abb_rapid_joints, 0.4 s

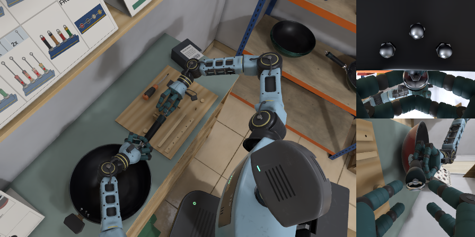R joints 44 86 -67 98 -14 58 77, 447 -274 156, 25 92 -31, 12 29 95, 34, tips 19 -25 131, 19 25 131, -19 24 131, -19 -24 131. L joints 73 17 -96 70 -27 47 -2, 465 -136 114, -24 -90 -37, 97 -26 0, 19, tips 19 18 108, 19 -18 107, -19 -4 107, -19 4 106. Torso joints 726. Base. Camera 275 225 1090, 9 -46 -88, -93 -36 9
T_ROB_R: MoveAbsJ [44.1,86.4,-66.7,98.2,-14.5,58.2,77.2], vmax, fine, tool0;
T_ROB_R: g_MoveTo 33.6;
T_ROB_R: Set_thumb [18.9,-24.8,131.1];
T_ROB_R: Set_index [18.6,24.9,131.4];
T_ROB_R: Set_middle [-18.6,24.2,130.9];
T_ROB_R: Set_ring [-18.6,-24.4,130.9];
T_ROB_L: MoveAbsJ [73.5,16.6,-96.3,69.7,-26.9,47.1,-1.5], vmax, fine, tool0;
T_ROB_L: g_MoveTo 19.4;
T_ROB_L: Set_thumb [18.6,17.7,107.6];
T_ROB_L: Set_index [18.6,-17.9,107.4];
T_ROB_L: Set_middle [-18.6,-4.4,106.5];
T_ROB_L: Set_ring [-18.6,4.4,106.0];
Set_torso [726.4];
Set_base [0.0,0.0,0.0];

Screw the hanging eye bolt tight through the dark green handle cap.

T_ROB_R: MoveAbsJ [41.9,89.0,-63.1,102.4,-14.4,56.7,18.9], vmax, fine, tool0;
T_ROB_R: g_MoveTo 33.5;
T_ROB_R: Set_thumb [18.9,-25.3,131.3];
T_ROB_R: Set_index [18.6,25.7,130.9];
T_ROB_R: Set_middle [-18.6,24.3,130.8];
T_ROB_R: Set_ring [-18.6,-24.7,131.0];
T_ROB_L: MoveAbsJ [73.6,16.6,-96.4,69.7,-27.0,47.2,-1.4], vmax, fine, tool0;
T_ROB_L: g_MoveTo 4.4;
T_ROB_L: Set_thumb [18.6,0.7,94.6];
T_ROB_L: Set_index [18.6,7.0,80.5];
T_ROB_L: Set_middle [-18.6,16.3,83.4];
T_ROB_L: Set_ring [-18.6,-15.6,83.1];
